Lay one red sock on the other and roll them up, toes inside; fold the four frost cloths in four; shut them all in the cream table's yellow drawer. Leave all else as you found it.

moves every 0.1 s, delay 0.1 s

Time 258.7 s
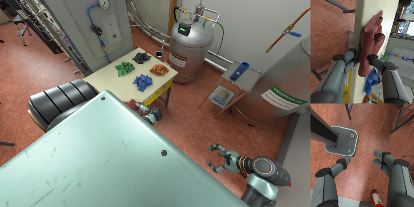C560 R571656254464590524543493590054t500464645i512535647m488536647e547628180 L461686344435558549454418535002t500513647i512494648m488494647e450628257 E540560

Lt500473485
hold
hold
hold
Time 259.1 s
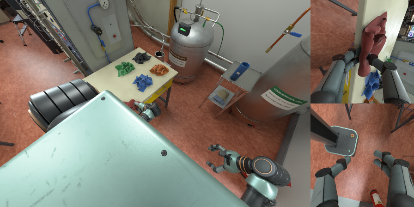C560 R571656254465590524543493590054t500464645i512535647m488536647e547628180 L461686344439566544447425538002t500513646i512494648m488494647e447628259 E540560

hold
R499498499 L499498500
R499492499e500493500 L499492500e500493500
R500484499e500485500 L499485499e500485500
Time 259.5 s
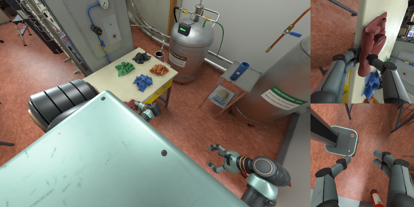C560 R571656254465590524543493590054t500464645i512535647m488536647e547628180 L461685344439566544447425538002t500513646i512494648m488494647e447628259 E540560

R500479499e500479500 L500480499e500479500
R499482499e500481500 L500482499e500481500
R499488499e499487500 L500487499e500487500
L499495499
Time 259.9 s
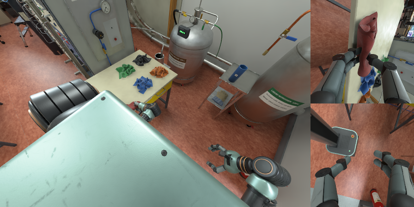C560 R571656254465590524543493590054t500464645i512535647m488536647e547629180 L461686344439566544447425538002t500513646i512494648m488494647e447629260 E540560

hold
hold
hold
hold
L499497500498500497500
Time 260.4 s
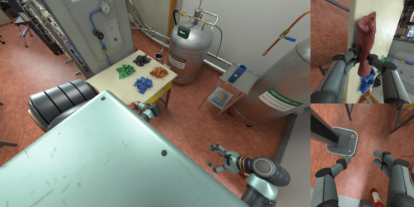C560 R571656254465590524543493590054t500464645i512535647m488536647e547628179 L461686344439566544447425538002t500513646i512494648m488494647e447628259 E540560

L498495501495499493500
L497493502493497489500
L495493503492496486500
L495493504491496485500
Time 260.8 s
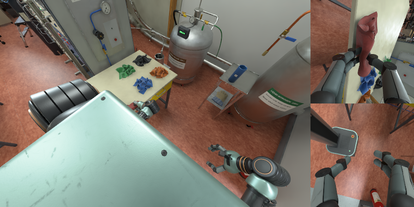C560 R571656254465590524543493590054t500464645i512535647m488536647e547628180 L460685345444573539440432541002t500513646i512494648m488494647e443628262 E540560

L494492504490496485500
L494492504490496485500
L494493504491497486500
L494494504491497486500
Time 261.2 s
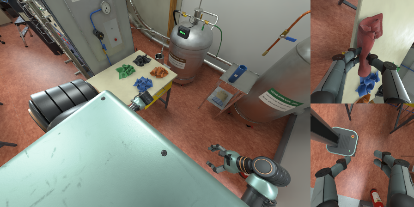C560 R571656254465590524543493590054t500464645i512535647m488536647e547628179 L459682346459587526425451545002t500513646i512494648m488493647e428624273 E540560

L494494504491496485500
L492493504491495484500
L491493504492495484500
L489493504492495484500
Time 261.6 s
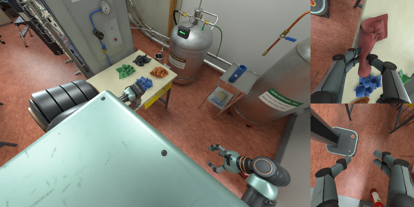C560 R571656254465590524543493590054t500464645i512535647m488536647e547628179 L456680348476596513415473545002t500513646i512494648m488493647e412613287 E540560

L488494504492495485500
L488495504492495485500
L488496503492495484500
L488497503493494484500
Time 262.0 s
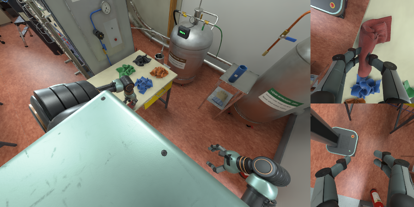C560 R572656254465590524543493590054t500464645i512535647m488536647e548628179 L452678350496600502409496541002t500512646i512493648m488493647e397593301 E540560

R500499499 L489499503494494484500
L489500503494494483500
L488501503494494484500
L487502504495494484500
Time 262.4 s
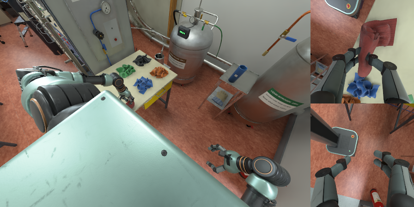C560 R572656254465590524543493590054t500464645i512535647m488536647e548628179 L448678351519598493408520532002t500512646i512493649m488493647e391573310 E540560

L487503503495494484500
L487503503496493484500
L487504502496493484500
L486506502497493484500m500521489
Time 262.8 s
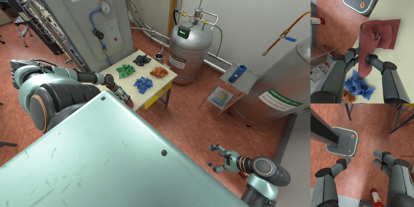C560 R572656254465590524543493590054t500464645i512535647m488536647e548628179 L443679353541591489412542522002t500512646i512493649m488493648e391569311 E540560

L486508502497494483500
L486510502497494483500
L487512501497493484500
L486514501498493484500
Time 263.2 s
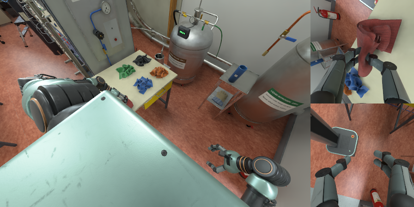C560 R572656254465590524543493590054t500464645i512535647m488536647e548628179 L437682355561578490423562512002t500512646i512493649m488493648e391582304 E540560

L487515500499494485500
L491513500499495488500
L494510499499496492500
L497505499499498496500
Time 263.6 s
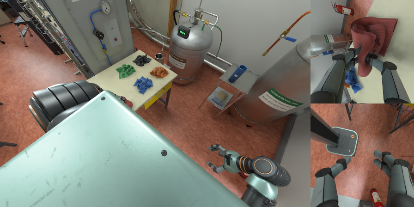C560 R572656254465590524543493590054t500464645i512535647m488536647e548628179 L433688356577563495437577504002t500512646i512493649m488493648e401597301 E540560

hold
hold
hold
hold
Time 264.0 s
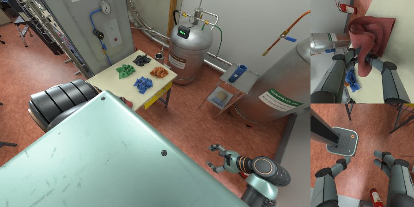C560 R572656254465590524543493590054t500464645i512535647m488536647e548628179 L432689356580560496440580503002t500512646i512493649m488493648e405600303 E540560

hold
L500499498
hold
hold
hold
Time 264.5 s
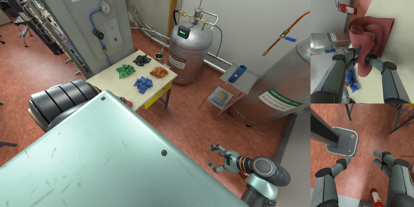C560 R572656254465590524543493590054t500464645i512535647m488536647e548628179 L432689356579561495440580503002t500512646i512493649m488493648e404600302 E540560

hold
L507490500
L515481501501501500500
L523473502501502500500
L529469503500503499500
